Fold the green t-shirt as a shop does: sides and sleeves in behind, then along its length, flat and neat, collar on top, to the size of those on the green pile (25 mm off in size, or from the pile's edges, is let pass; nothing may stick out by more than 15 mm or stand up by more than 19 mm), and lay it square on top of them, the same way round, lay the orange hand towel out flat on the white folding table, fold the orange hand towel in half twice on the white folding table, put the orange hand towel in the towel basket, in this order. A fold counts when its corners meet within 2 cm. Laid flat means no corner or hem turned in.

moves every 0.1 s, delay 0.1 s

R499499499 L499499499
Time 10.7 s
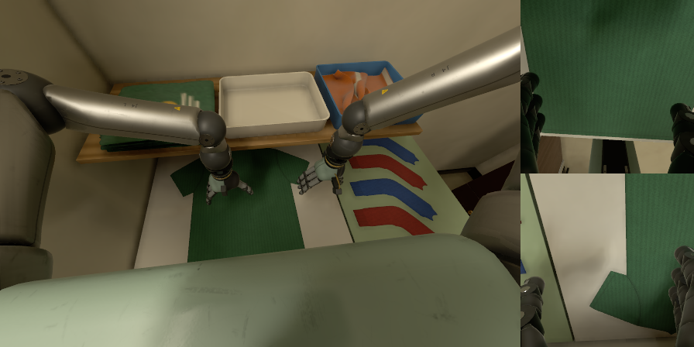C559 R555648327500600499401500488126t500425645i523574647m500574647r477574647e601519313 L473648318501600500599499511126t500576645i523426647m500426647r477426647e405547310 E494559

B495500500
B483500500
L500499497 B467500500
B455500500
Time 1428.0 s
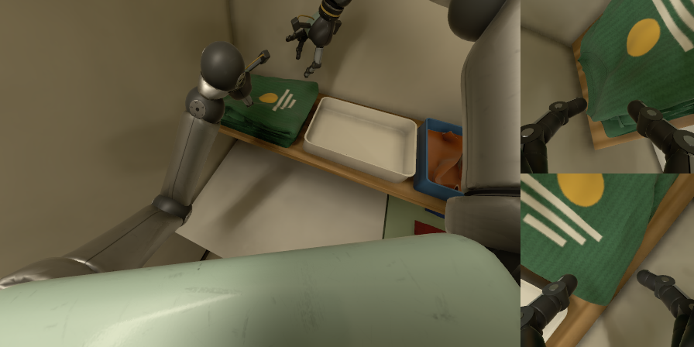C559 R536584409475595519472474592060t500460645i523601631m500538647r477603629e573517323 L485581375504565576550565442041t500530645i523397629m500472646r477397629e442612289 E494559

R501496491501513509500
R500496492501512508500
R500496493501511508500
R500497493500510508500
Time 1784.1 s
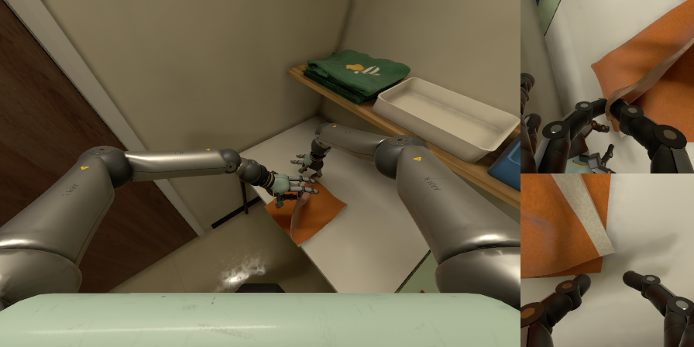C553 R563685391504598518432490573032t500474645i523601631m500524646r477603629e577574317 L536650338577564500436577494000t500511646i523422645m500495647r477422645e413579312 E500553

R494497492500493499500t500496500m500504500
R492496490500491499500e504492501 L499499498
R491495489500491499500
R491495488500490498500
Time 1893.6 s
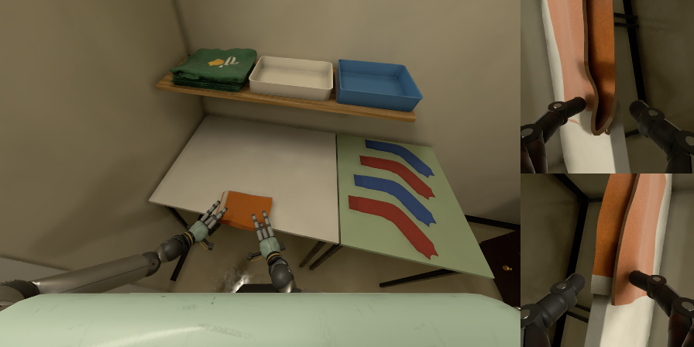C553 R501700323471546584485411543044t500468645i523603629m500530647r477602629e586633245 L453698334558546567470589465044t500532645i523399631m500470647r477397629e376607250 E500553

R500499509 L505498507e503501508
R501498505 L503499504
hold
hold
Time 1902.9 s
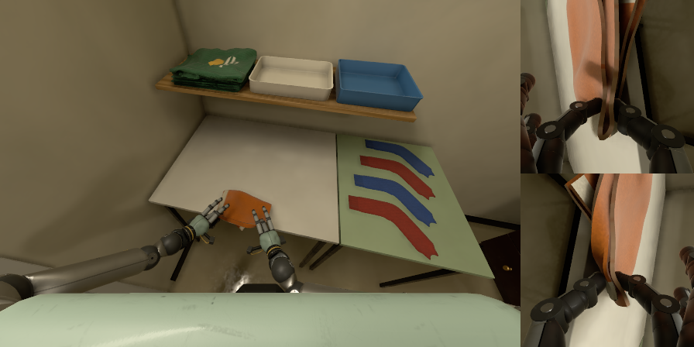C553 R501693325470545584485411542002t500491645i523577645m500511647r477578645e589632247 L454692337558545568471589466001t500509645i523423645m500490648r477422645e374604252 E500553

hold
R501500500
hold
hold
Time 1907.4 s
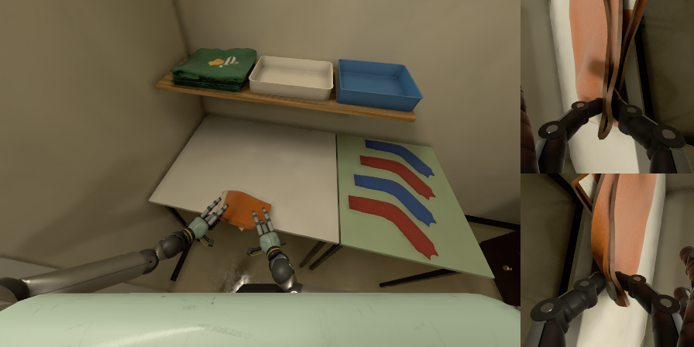C553 R501694325470544585485410542002t500491645i523577645m500511647r477578645e588632246 L454691335558544568471590466001t500511646i523412641m500492647r477411640e373603250 E500553

R501479502499500500500 L502483505499501501500i500498499r500507504
R501479504498500499500 L503482506498501502500r500506503
R501479505 L503482507r500502501
R502479506499500499500 L502481508499500501500r500502501
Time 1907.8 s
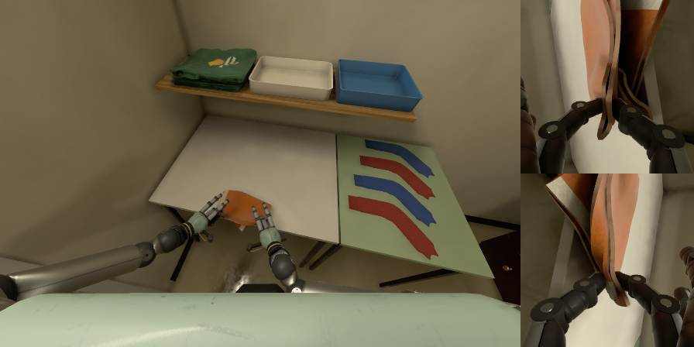C553 R501684327471546584485411544002t500491645i523577645m500511647r477578645e592630248 L454683338558547567470588464001t500511646i523412641m500492647r477418644e370599252 E500553

R503480509498500499500 L503480510498500502500r500503501
R504479513497500499500 L504479512497500502500r500502501
R504479515497500499500 L504478515498501502500r500502501
R505478516497500499500e508493515 L504478516498501502500r500502501
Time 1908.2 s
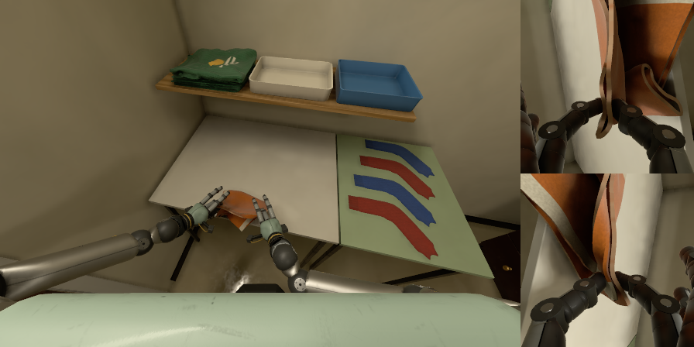C553 R503676332472550582483414547002t500491645i523577645m500511647r477578645e595628252 L455675343557550565467586462001t500511646i523412641m500492647r477420644e368594254 E500553

R505477516497500499500 L505477517497500503500
R505476516497500499500 L505476517497500503500r500501500
R504474515498500500500 L504474516498500502500r500501500
R504474514498500500500 L504474514
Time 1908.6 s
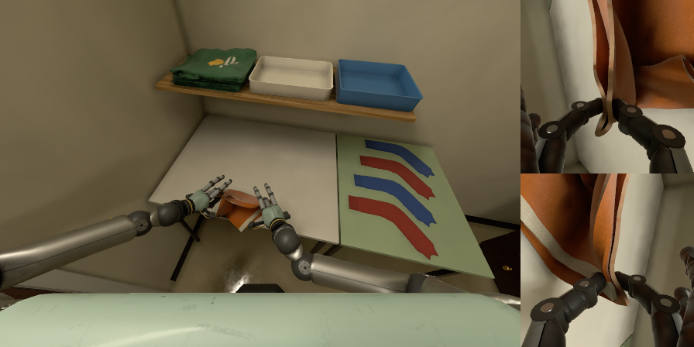C553 R504665339472554580482416551002t500491645i523577645m500511647r477578645e598625257 L457665351555555563464584459001t500511646i523412640m500492647r477422645e367591258 E500553

R504473514 L504473514499500501500
R504473513499500500500e506492514 L504473514
R504472512499500500500 L504472514499500501500e499489512
R504471512499500499500 L504471512
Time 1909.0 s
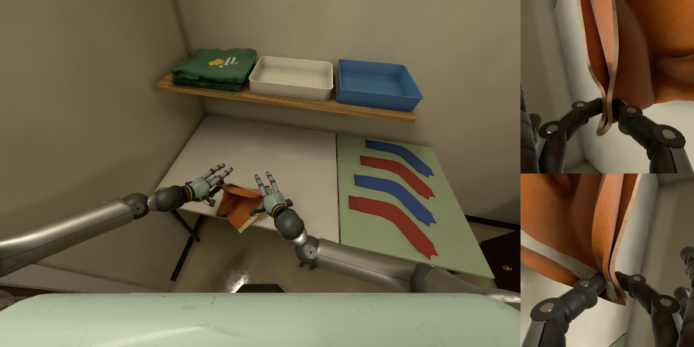C553 R505656345472555579482417552002t500491645i523577645m500510647r477578645e600623261 L458655356555556562464583458001t500511646i523412640m500492647r477423645e367588261 E500553

R503473510 L503472509499500501500
R503472507499500500500 L502473508
R502473504 L502472506
R502474503 L502473504
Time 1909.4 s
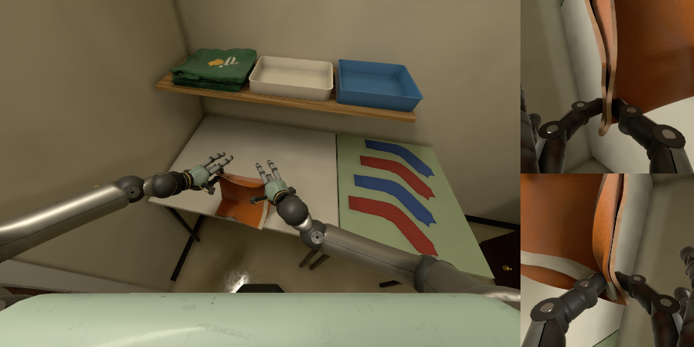C553 R507643349473557578482418554002t500491645i523577645m500510647r477578645e601620265 L459642361554557562463582457001t500511646i523412640m500492647r477423645e366583265 E500553

R501474503 L501475503
R501475502501500500500 L501475503
R501477501 L502476502
R501476501e494504500 L502476502
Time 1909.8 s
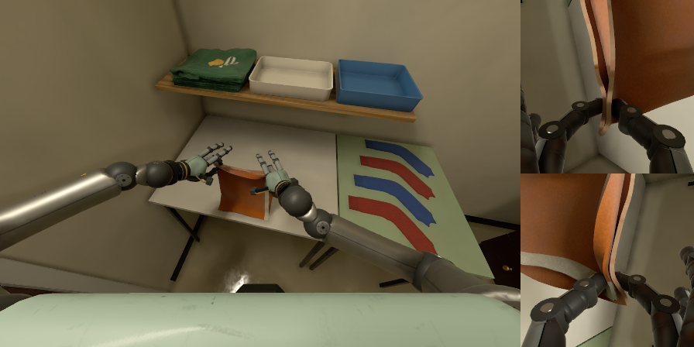C553 R507633351473556578481417553002t500491645i523577645m500510647r477578645e601620267 L460633362554557562463582457001t500511646i523412640m500492647r477423645e365580266 E500553

R501477501e491507497 L501476501501500499500
R501478500e487510494 L501477500
R500478499e483513492 L501478500
R500480498501500501500e481513492 L501479500
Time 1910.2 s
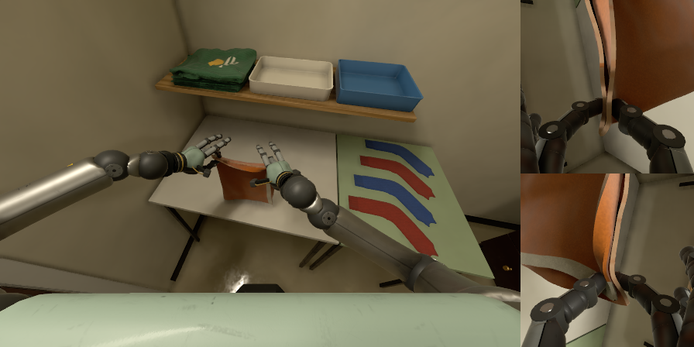C553 R507624352473556578481417553002t500491645i523577645m500510647r477578645e598622266 L460623363555556562463583458001t500511646i523412640m500492647r477423645e364577267 E500553

R501488499e487509494 L501487499
R501496499500500500500e494504498
hold
R501499499
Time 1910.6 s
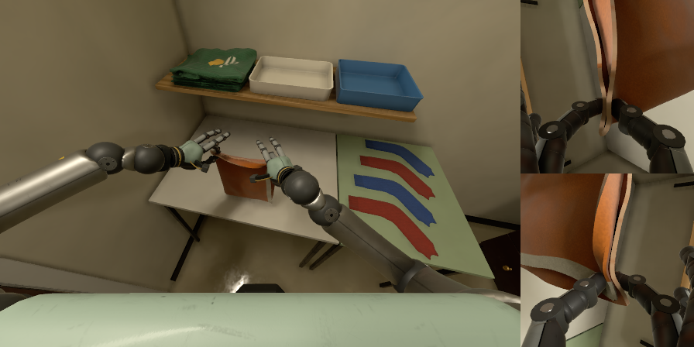C553 R507619352473556579482417552002t500491645i523577645m500510647r477578645e593625264 L460618363555556562463583458001t500511646i523412640m500492647r477423645e364575268 E500553

hold
hold
hold
R500500498
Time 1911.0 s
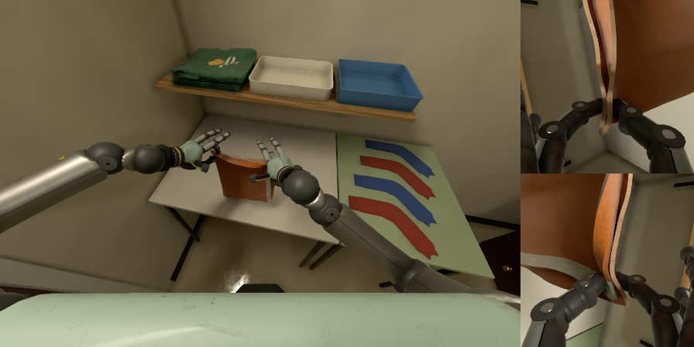C553 R507619352473556579482417552002t500491645i523577645m500510647r477578645e593625264 L460618363555556562463583458001t500511646i523412640m500492647r477423645e364575268 E500553

R500500497
L501498499
hold
hold
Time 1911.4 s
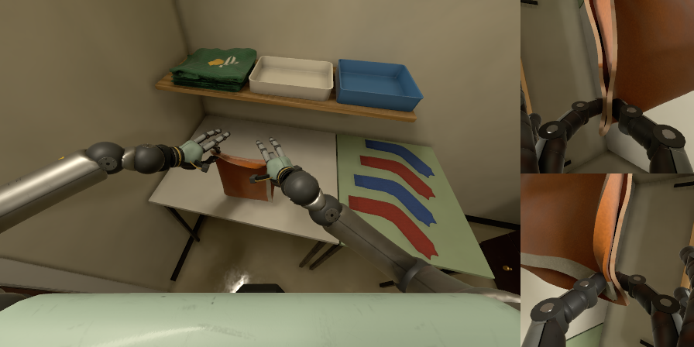C553 R507619351473556579482417552002t500491645i523577645m500510647r477578645e594625265 L460618363555556562463583458001t500511646i523412640m500492647r477423645e364575268 E500553

hold
hold
hold
hold
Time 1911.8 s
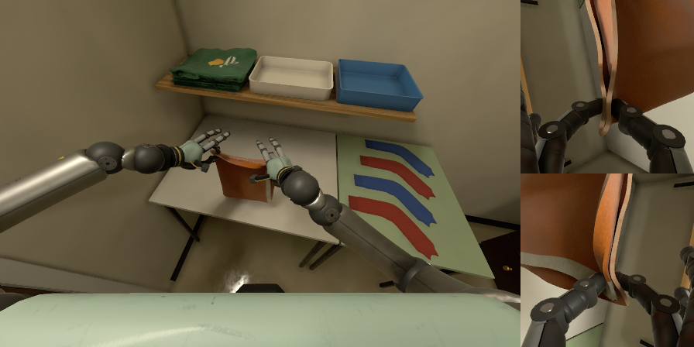C553 R507619351473556579482417552002t500491645i523577645m500510647r477578645e594625265 L460618363555556562463583458001t500511646i523412640m500492647r477423645e364575268 E500553

hold
hold
hold
hold
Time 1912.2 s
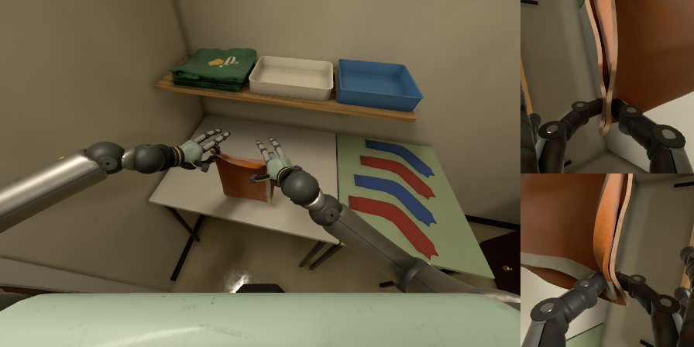C553 R507619351473556579482417552002t500491645i523577645m500510647r477578645e594625265 L460618363555556562463583458001t500511646i523412640m500492647r477423645e364575268 E500553

hold
hold
hold
hold
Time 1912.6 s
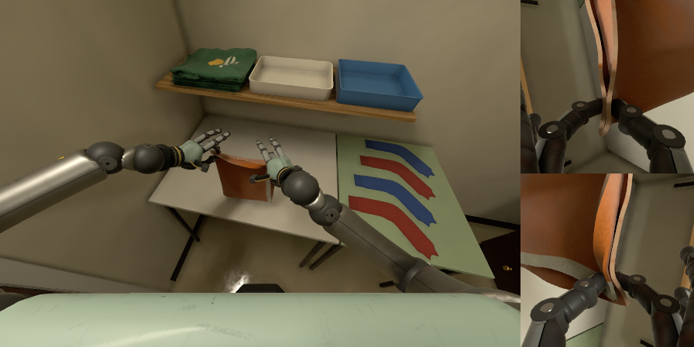C553 R507619351473556579482417552002t500491645i523577645m500510647r477578645e594625265 L460618363555556562463583458001t500511646i523412640m500492647r477423645e364575268 E500553

hold
hold
R500499498 L501499498
R498498494501500500500 L500499493501499500500
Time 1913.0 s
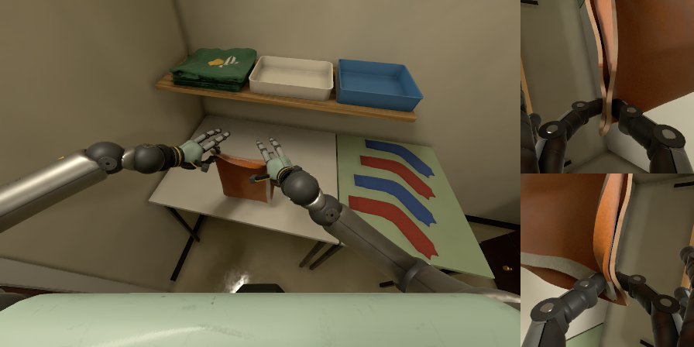C553 R507619351473556579482417552002t500491645i523577645m500510647r477578645e594625265 L460618363555556562463583458001t500511646i523412640m500492647r477423645e364575268 E500553

R497498489 L498499488
R497498487501499500500 L498499486501500499500
R496499485501499501500 L498499485501500499500
R494499485502500501500 L498499485
